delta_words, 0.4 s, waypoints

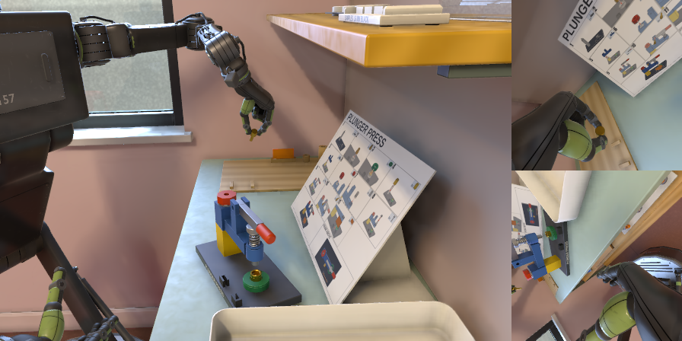R -269 402 497, 6 -17 98, 44 89 13, 96, tips 15 -12 123, 21 106 124, 4 106 125, -13 107 122, -28 104 102. L -12 288 1006, -19 95 24, -98 -16 -15, 3, tips 15 -34 124, 16 -61 125, 7 -45 62, -10 -43 56, -22 -41 51. Base. Camera 504, -1 37 93, 100 3 0

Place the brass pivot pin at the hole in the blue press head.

R right 0 tipaway 0 L left 39 near 94 tipaway 12 cw 22 tipleft 2 close 3t501485495i502515495m500500500r500500500l500500500 B500500500
